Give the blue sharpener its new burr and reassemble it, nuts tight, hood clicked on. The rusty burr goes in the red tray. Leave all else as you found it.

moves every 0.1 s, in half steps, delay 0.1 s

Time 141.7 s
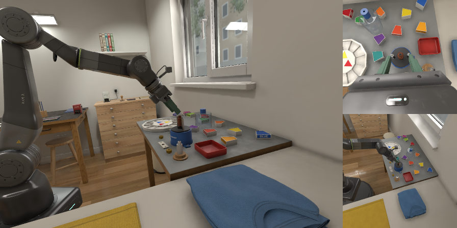C512 R505534423555581521536500407050e389455388

R517494505
hold
R498500500
R498500500
hold
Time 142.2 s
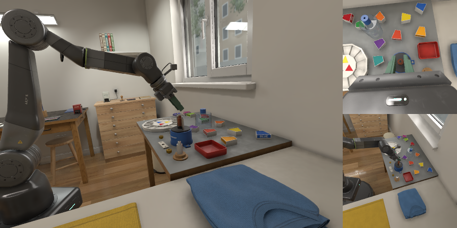C512 R508533424555581521536500407021e391455389

hold
R498510500
R498522500
R498526500
R498522498500500498500
R498518498
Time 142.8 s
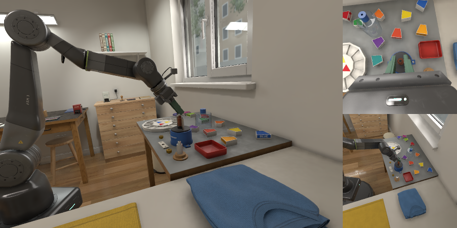C512 R508538424555581521536500407021e393456389

R498514500
R498508500
hold
hold
R498498498500500500479
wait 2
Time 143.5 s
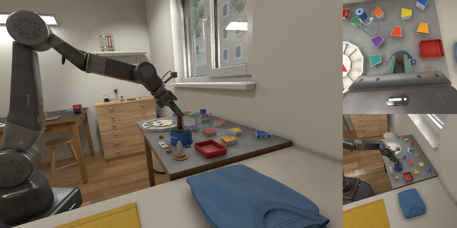C512 R507541424555581521536500407012e393456390

hold
hold
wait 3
R498486500
R498470500
R498450498499500504500
